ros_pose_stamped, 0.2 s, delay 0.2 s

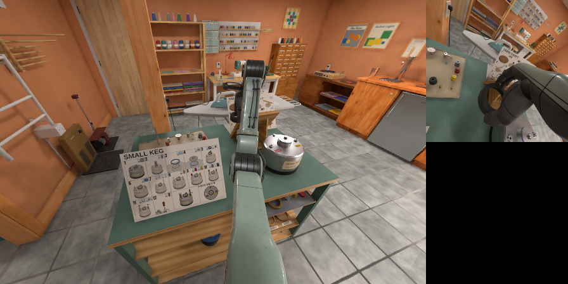R 567 582 321, 0 0 -100, 61 79 0, 79, tips 20 8 149, 30 105 150, 9 105 150, -13 52 68. Base. Head 57 36. Camera 78 74 652, 44 68 -59, 84 -54 0
pose: {position: {x: 0.5666, y: 0.5823, z: 0.3210}, orientation: {x: -0.321, y: -0.947, z: -0.001, w: 0.003}}
gripper: {position: 0.0785}
thumb: {thumb_x: 0.0201, thumb_y: 0.0075, thumb_z: 0.1487}
index: {index_x: 0.0299, index_y: 0.1051, index_z: 0.1498}
middle: {middle_x: 0.0090, middle_y: 0.1052, middle_z: 0.1497}
ring: {ring_x: -0.0134, ring_y: 0.0520, ring_z: 0.0678}
base: {forward: 0.0000, left: 0.0000, turn_left: 0.000}
head: {pan: 0.995, tilt: 0.628}

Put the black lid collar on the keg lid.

pose: {position: {x: 0.6460, y: 0.5281, z: 0.3008}, orientation: {x: -0.375, y: -0.927, z: 0.000, w: 0.000}}
gripper: {position: 0.0636}
thumb: {thumb_x: 0.0209, thumb_y: 0.0245, thumb_z: 0.1484}
index: {index_x: 0.0286, index_y: 0.0970, index_z: 0.1498}
middle: {middle_x: 0.0095, middle_y: 0.0962, middle_z: 0.1487}
ring: {ring_x: -0.0134, ring_y: 0.0520, ring_z: 0.0679}
head: {pan: 0.993, tilt: 0.628}
